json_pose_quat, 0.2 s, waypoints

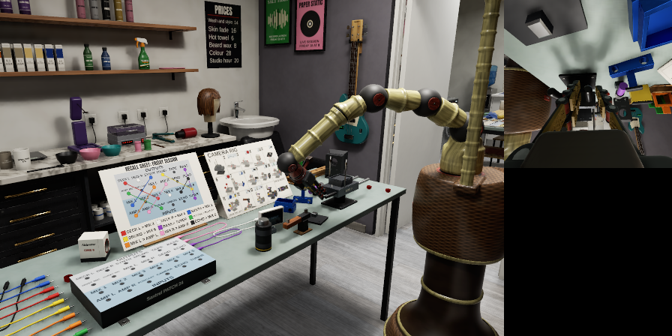R 513 366 78, -8 -76 -64, 99 -11 0, 31. Base. Camera -264 1743 629, 62 -74 -27, -77 -64 -1
{"arm": {"position": [0.513, 0.366, 0.078], "rotation": [0.284, 0.674, 0.604, -0.316], "gripper": 0.031}, "base": [0.000, 0.000, 0.000]}

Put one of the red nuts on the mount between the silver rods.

{"arm": {"position": [0.514, 0.366, 0.078], "rotation": [0.282, 0.670, 0.609, -0.318]}}
